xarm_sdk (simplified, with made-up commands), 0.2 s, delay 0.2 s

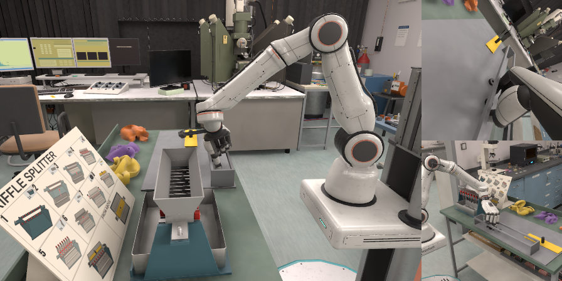R 488 -230 30, -25 -1 -97, 4 -100 0, 22, tips 21 36 177, 21 96 178, 9 62 105, -14 57 94, -31 55 85. Base. Camera 562 785 509, -4 -94 -35, -100 4 1
arm.set_servo_cartesian([487.8, -229.5, 30.0, 179.9, 14.7, 2.2])
arm.set_gripper_position(135)
arm.move_thumb(21.4, 36.1, 176.8)
arm.move_index(21.1, 96.3, 178.0)
arm.move_middle(9.1, 61.8, 105.3)
arm.move_ring(-14.1, 56.8, 93.7)
arm.move_little(-30.6, 55.5, 84.5)
base.move(0.0, 0.0, 0.0)

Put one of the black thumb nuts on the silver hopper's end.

arm.set_servo_cartesian([486.6, -229.7, 31.5, 179.9, 15.0, 2.3])
arm.set_gripper_position(88)
arm.move_thumb(20.7, 42.3, 176.8)
arm.move_index(21.2, 91.3, 178.0)
arm.move_middle(9.0, 61.8, 105.7)
arm.move_ring(-14.2, 57.1, 93.6)
arm.move_little(-30.3, 55.5, 84.7)
